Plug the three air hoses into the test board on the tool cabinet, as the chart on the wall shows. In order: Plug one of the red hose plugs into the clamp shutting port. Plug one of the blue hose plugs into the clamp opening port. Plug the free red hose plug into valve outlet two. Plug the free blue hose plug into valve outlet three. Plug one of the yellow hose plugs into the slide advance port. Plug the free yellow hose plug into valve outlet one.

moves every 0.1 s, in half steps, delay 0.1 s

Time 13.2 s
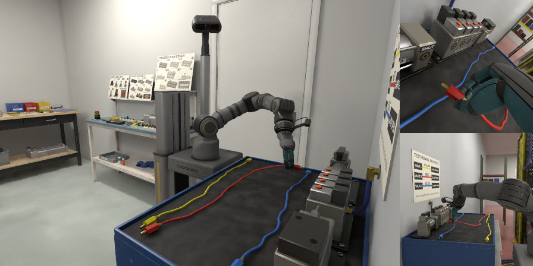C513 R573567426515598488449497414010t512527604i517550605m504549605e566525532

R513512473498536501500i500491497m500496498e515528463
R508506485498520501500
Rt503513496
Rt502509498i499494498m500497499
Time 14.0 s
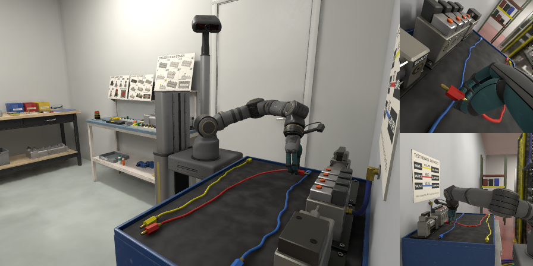C513 R576569422512598485436496423010t512527605i517550605m503549605e568529527

R538500470e499494462
R537498471498502496500e502502463
R526500480499502498500t503510497e501504475
hold
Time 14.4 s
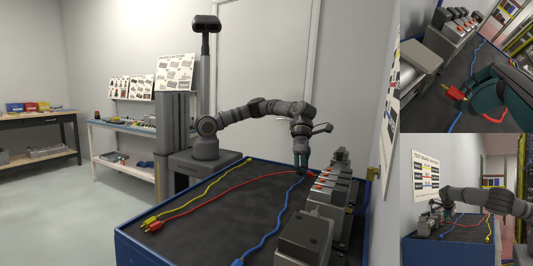C513 R582569418513598484435497424010t512527605i518550605m503549605e568529522

R504500496
hold
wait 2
R503498496501498502500
R507496492501496502500
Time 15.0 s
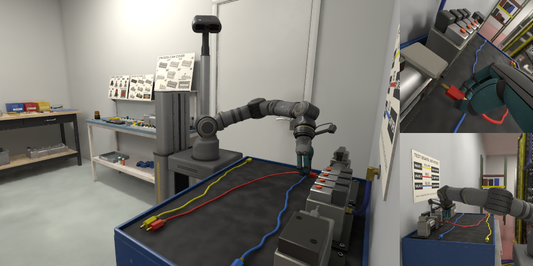C513 R582569417513598484435497424010t512527604i518550605m503549605e568529521

R511496490501496502500
R513498489501496502500
R511498490
R512500492
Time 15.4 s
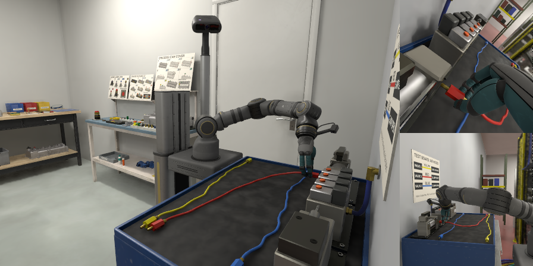C513 R584569416512598485436496423010t512527604i518550605m503549605e568529519

R512500492
R513500494
Rt503511496i499492497
Rt503512496m500496498
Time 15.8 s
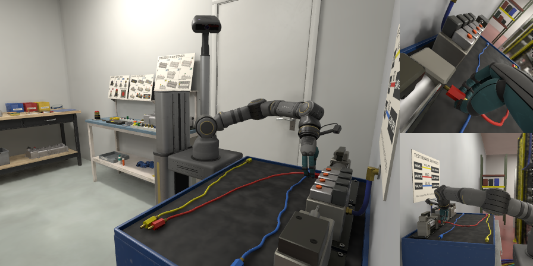C513 R585569415512598485436496423010t511527604i518551606m503549605e568530517

Rt504513496i500491497m500495498
hold
hold
R509500496t505520492i499486494m501493496
R514500493t506527488i499481492m501491495e498496492
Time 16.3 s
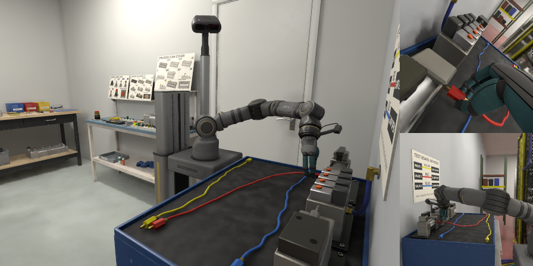C513 R585569415512598485436496423009t511528604i517550605m503548605e568530517

R518500491e496492488
R516502492t506527488i500481492m500491496e496492488
R519502493e497496490
R521502492t507527487
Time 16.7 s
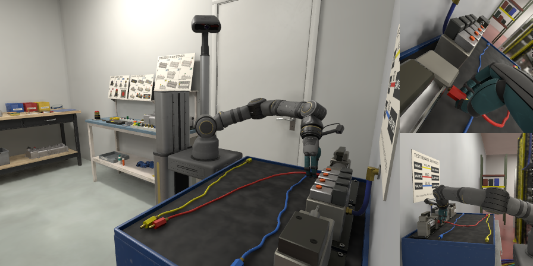C513 R587569414512598485436496423008t510528604i513550605m502548605e567529516

R521502489
R521502489
Rt507527488
R517504494
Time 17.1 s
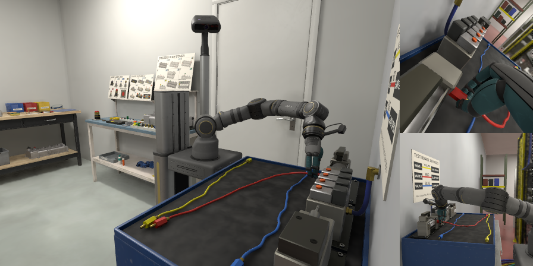C513 R588569414512598486436496423008t509529603i513551605m502549605e567529514

R515502495
hold
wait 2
R508502498
R502500499
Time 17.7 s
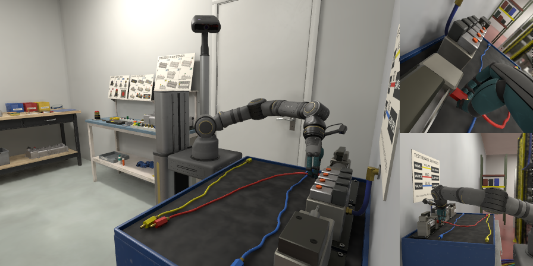C513 R588569414512598485436496423008t509529603i513551605m502549605e567529514

R498500501
R496498502
R496498502
hold
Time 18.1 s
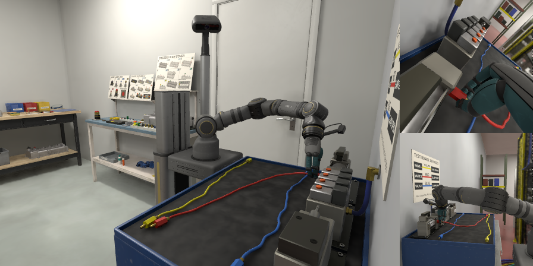C513 R588568414512598485437496423008t510529604i513551605m502549605e567528515

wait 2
R500500500t502514495i502489496m501495498
Rt499500500i500499500m500499500
R502500499t500499500i499501500m500501500
Rt500499500i499501500m500502500
Rt500499500i499502500m500502500
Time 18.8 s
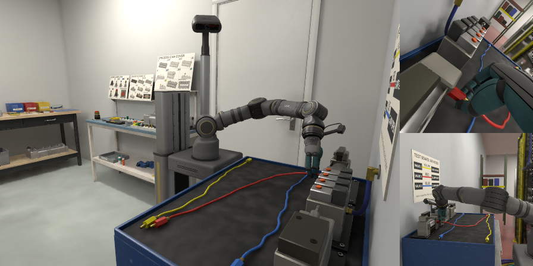C513 R588568414512598485437496423012t510527604i513553606m502550606e567528515

R500496500t500498500i500502500m500503500
R496476504500496500500t501492500i501508499m500510499
R494452510500488500500t502492500i502507499m500511499
R494432523499466498500i503504500m501507500
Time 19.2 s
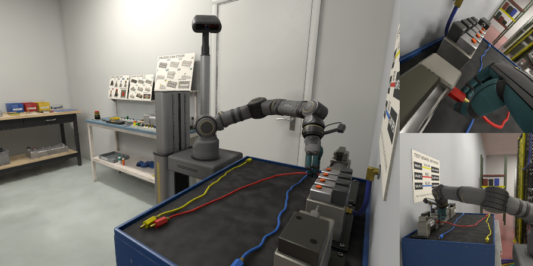C513 R587566415513598485438496421026t511521604i514559605m502559605e566526516

R498426537499444498500t502498500i503501500m501501500
R503430550500428500500i503499500
R510440560500422500500m501499500
R517452570500420500500
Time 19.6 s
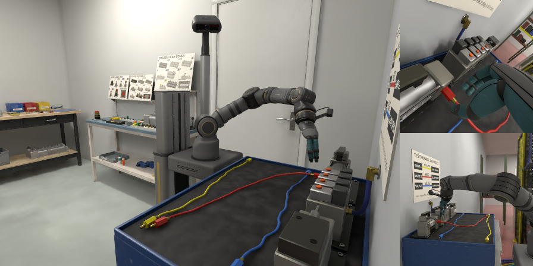C513 R588554422517598490469496405029t512519604i518560605m503560605e559513526

R522462576500418500500
R524474580502418499500
R527482581502418499500
R528490582502418499500
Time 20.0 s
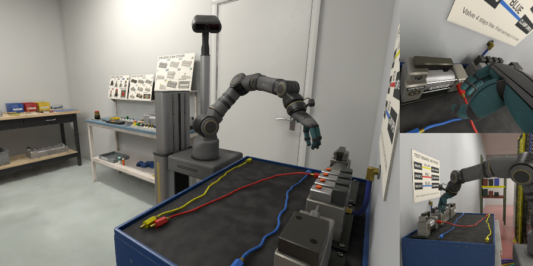C513 R592549435520598499514496401028t513519604i518560605m504560605e544497532

R530496583502418499500
R531502585502418499500
R532506582502420499500
R529508577502424499500
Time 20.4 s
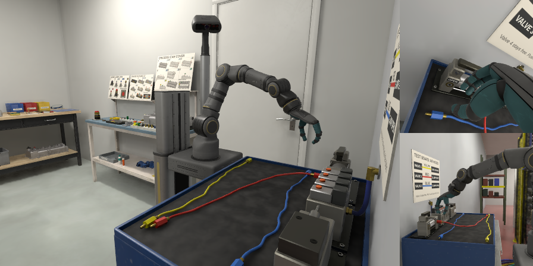C513 R597549449519598508556496418028t513519604i518560605m504560605e526488527

R525508568502434499500
R516504546502454499500
hold
R502500508
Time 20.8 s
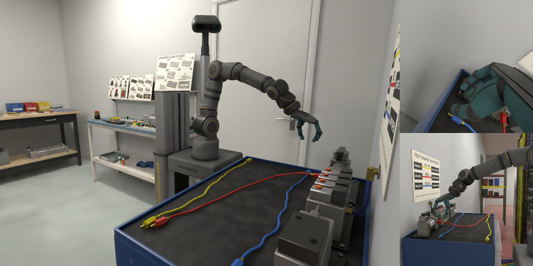C513 R600550458515598514578496438028t513519604i518560605m504560605e520486521

hold
hold
hold
B500496500
B499483500
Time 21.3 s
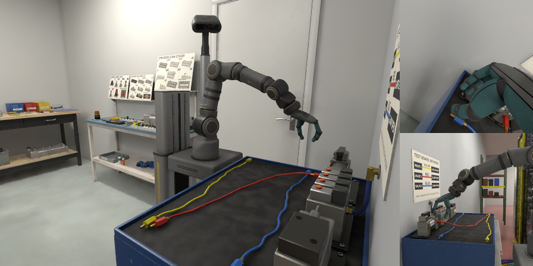C513 R600550459515598514579497439028t513519604i518560605m504560605e519486521

B499468501
B498457501
B498456501
B498464500
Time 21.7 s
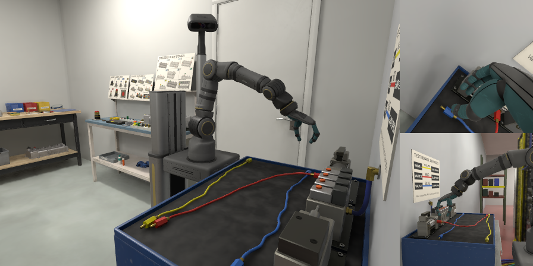C513 R592550448516598515579497439028t513519604i518560605m504560605e509486509

B499481500
hold
hold
hold
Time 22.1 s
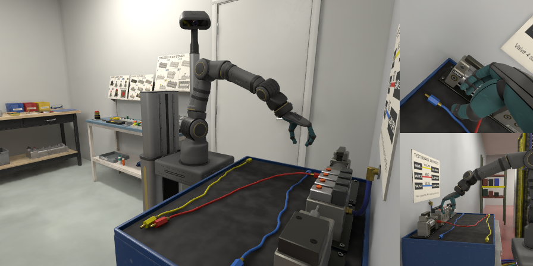C513 R587550443516598515579497439028t513519604i518560605m504560605e506486506

hold
hold
hold
hold
R499508498e500508500
